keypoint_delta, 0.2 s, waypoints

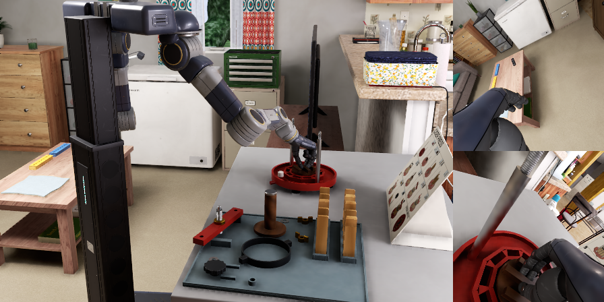R 282 644 1753, 8 100 3, 92 -9 37, 7, tips 15 36 124, 24 58 125, 6 58 125, -10 43 56, -22 42 51. L -444 460 2133, 6 100 -7, 20 -8 -98, 96, tips 15 12 123, 21 -106 124, 4 -106 125, -13 -107 122, -28 -104 102. Base. Camera 715, 0 32 95, 100 1 0

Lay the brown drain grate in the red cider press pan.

R500507500506499502494500497t501515494i499492497m500492496r500500500l501499501 L500500500500500500500500500 B500500500
